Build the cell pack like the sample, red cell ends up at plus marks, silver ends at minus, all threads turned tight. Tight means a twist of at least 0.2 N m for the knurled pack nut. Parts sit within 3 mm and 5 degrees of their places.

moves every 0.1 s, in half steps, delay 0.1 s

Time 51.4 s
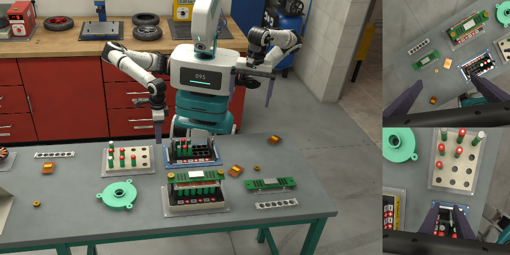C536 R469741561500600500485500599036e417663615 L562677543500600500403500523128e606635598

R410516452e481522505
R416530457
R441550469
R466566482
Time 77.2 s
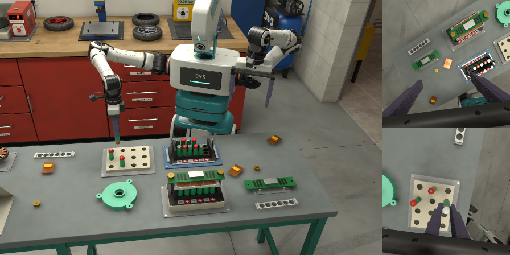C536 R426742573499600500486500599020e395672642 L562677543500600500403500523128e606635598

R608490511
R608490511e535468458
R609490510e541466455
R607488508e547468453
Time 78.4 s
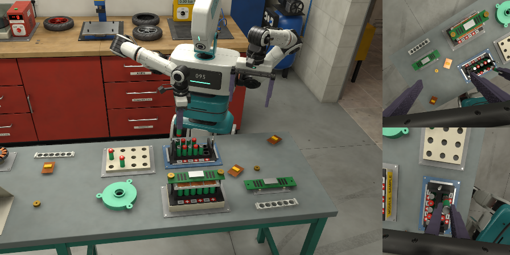C536 R497734580499600500486500599020e431652612 L562677543500600500403500523128e606635598

R598516508e581500467
R573540507e563510470
R533566504e533520476
R507572500
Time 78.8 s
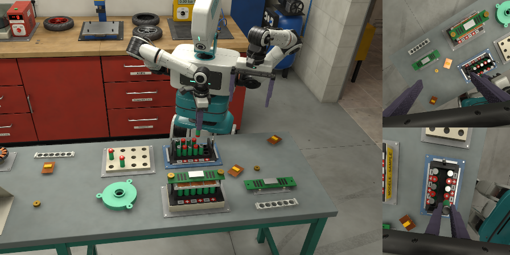C536 R518738582499600500486500599020e449652605 L562677543500600500403500523128e606635598

R498558499
R498534499
hold
hold
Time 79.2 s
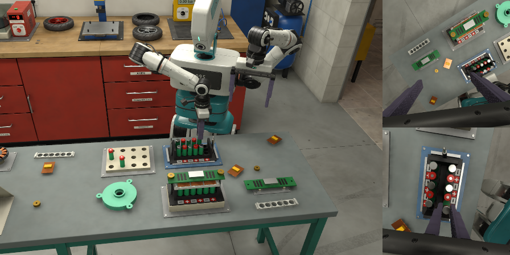C536 R519750582500600500486500599020e451656601 L562677543500600500403500523128e606635598

hold
R500500500
hold
R500504500
R500510500
R500522500
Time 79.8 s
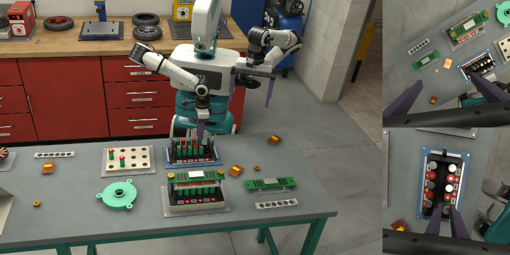C536 R519751582500600500486500599020e451656601 L562677543500600500403500523128e606635598

R500530500
R500526500
R500516500
R500508500
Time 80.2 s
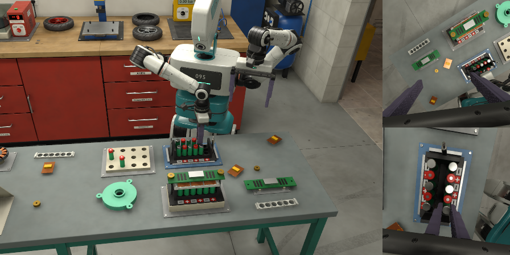C536 R519756582500600500486500599020e452659600 L562677543500600500403500523128e606635598

hold
hold
R500502500500500500516
hold
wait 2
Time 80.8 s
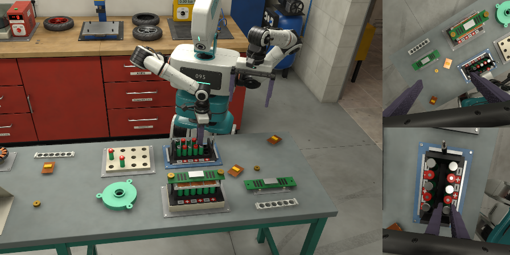C536 R519757582500600499485501599020e452659599 L562677543500600500403500523128e606635598

hold
hold
R500494500
R498466499
R489436496
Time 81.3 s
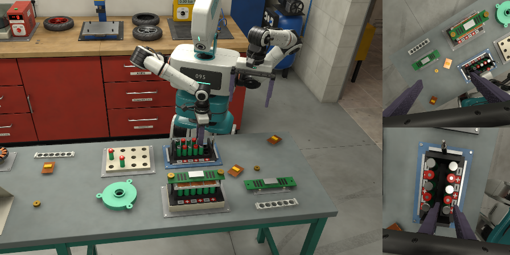C536 R519757582500600500485500599036e452659599 L562677543500600500403500523128e606635598

R463430484e460474527
R436442475e442482530
R415466467e431498526
R404486461e427510524
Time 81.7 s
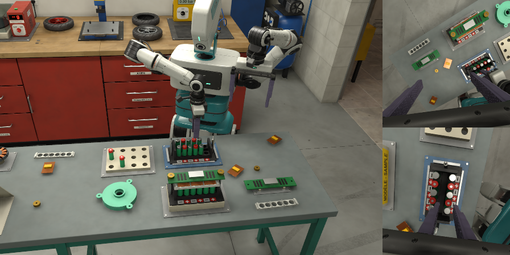C536 R511743579500600499486501599036e443654605 L562677543500600500403500523128e606635598

R401496459e432516524
R401498459e438516526
R402498462e443518524
R402498462e448518525
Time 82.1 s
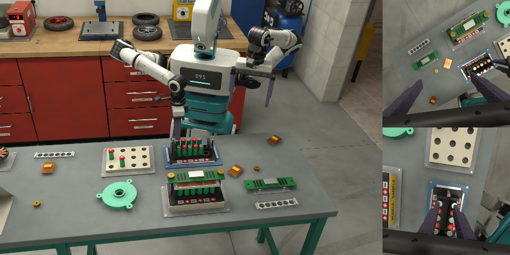C536 R489741570501600500486500599036e428657611 L562677543500600500403500523128e606635598

R401498459e455518524
R401496459e460518523
R403496460e467518520
R402496462e472518516
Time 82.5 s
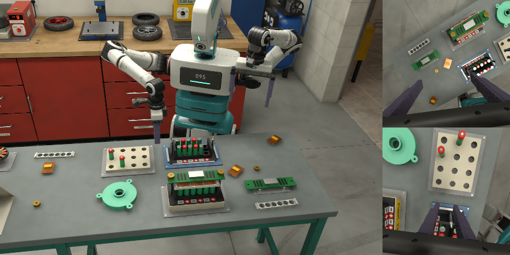C536 R467741561500600500485500599036e417662616 L562677543500600500403500523128e606635598

R400498461e477520512
R403502460e481520507
R409520461e486524501
R417540467e487532494
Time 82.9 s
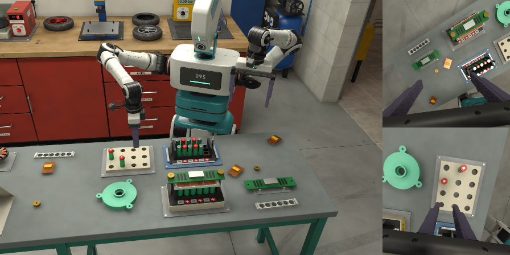C536 R445740552500600500485500599036e411666619 L562677543500600500403500523128e606635598

R443560478e491532492
R471572487
R490562494
R497544498
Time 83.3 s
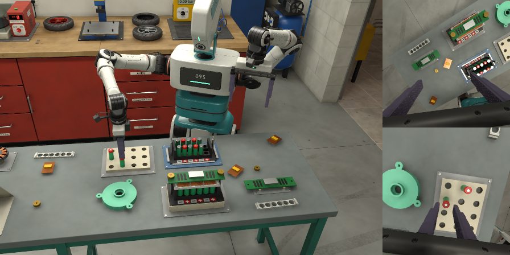C536 R432753547500600500485500599036e409673617 L562677543500600500403500523128e606635598

R500522500500500500500
hold
hold
hold
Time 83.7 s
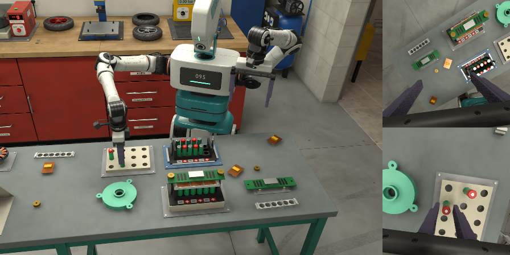C536 R432759546500600500485500599036e409676616 L562677543500600500403500523128e606635598

hold
R500500500500500500476
hold
hold
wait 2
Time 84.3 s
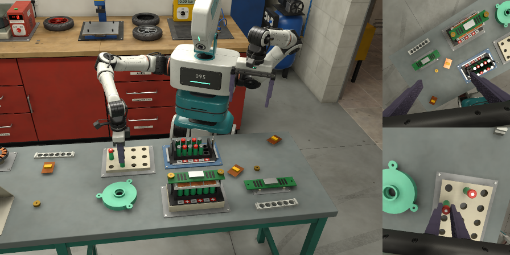C536 R432759546500600500485500599020e409676616 L562677543500600500403500523128e606635598

hold
R502482501
R503452502
R519428504
R543422510
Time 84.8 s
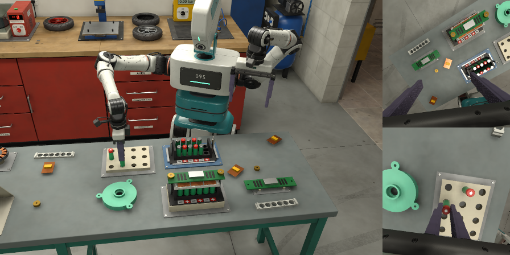C536 R432754547500600500485500599020e409674617 L561677543500600500403500523128e606635598

R570440516e522460499
R590466521e526466492
R598482524e526474488
R599488525e531478484
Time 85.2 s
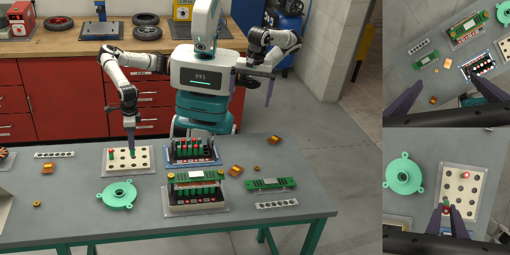C536 R446741550499600500485500599020e413666617 L562677543500600500403500523128e606635598

R599488525e535478481
R601488526
R601488526
R599490525
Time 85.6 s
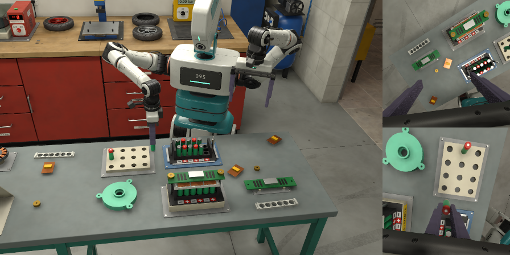C536 R468738556499600500486500599020e421661613 L562677543500600500403500523128e606635598

R599490525
R600488523e560478478
R602488524e566478479
R599488525e568484480
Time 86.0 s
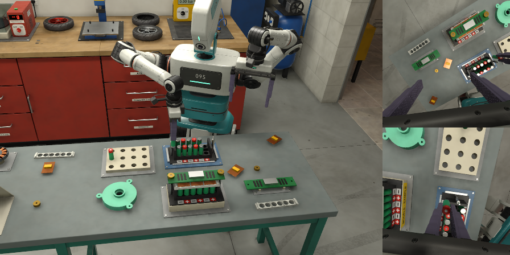C536 R491736561500600500485500599020e433657608 L561677543500600500403500523128e606635598

R599488525e567488482
R599488525e573488483
R595502525
R585522521
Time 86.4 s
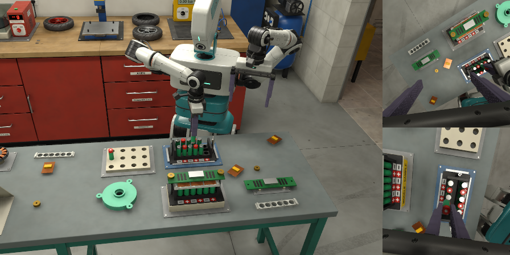C536 R513733567499600500485500599020e449654604 L561677543500600500403500523128e606635598

R562546514
R529566506
R506568501
R498552499
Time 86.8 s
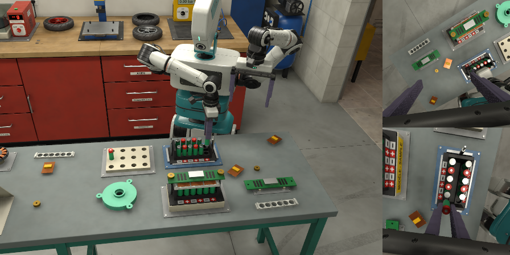C536 R527743571500600500485500599020e460657599 L562677543500600500403500523128e606635598

R498530499
R499514502
R500502500
hold
